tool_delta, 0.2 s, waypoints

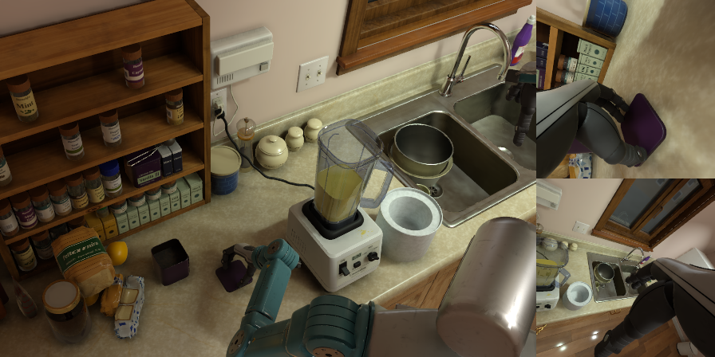R 473 622 745, 0 100 0, 22 0 98, 96, tips 15 -12 123, 21 106 124, 4 106 125. L 3 1372 894, -38 91 -19, 53 5 -85, 57, tips 13 -9 124, 21 -88 125, 4 -76 124. Camera 1391, 5 74 68, 100 -7 0

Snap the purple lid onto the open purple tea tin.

R500500500 L486497474500500500485t503480498i499516499m500500500
